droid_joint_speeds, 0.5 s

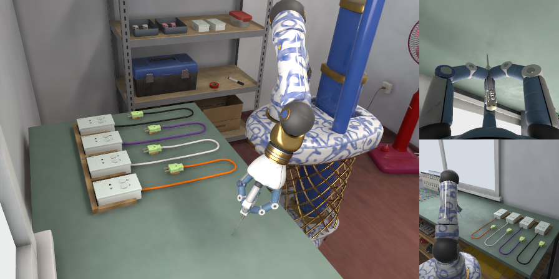R joints -37 39 26 86 -46 50 -13, 470 433 81, 41 4 -91, -11 99 0, 7, tips 0 -10 131, 10 4 131, -11 7 131. Torso joints 429. Base. Camera 831 964 686, -36 -76 -54, -92 40 5

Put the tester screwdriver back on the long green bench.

[-0.01, 0.03, -0.01, 0.01, -0.02, -0.03, 0.02, 1.00, 0.000, -0.018, 0.015, 0.024, 0.015, 0.025, -0.023, 0.012, 0.024, 0.000, 0.000, 0.000, 0.000]
